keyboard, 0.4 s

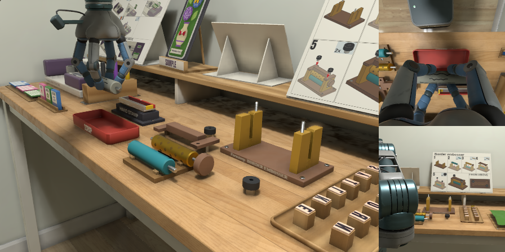R -201 155 801, 0 100 0, 10 0 100, 42, tips 0 -31 156, 30 0 157, 0 30 157, -30 0 157. Base. Camera 280, 0 32 95, 100 -1 0

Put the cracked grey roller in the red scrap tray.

> a5 f40 s4 x15
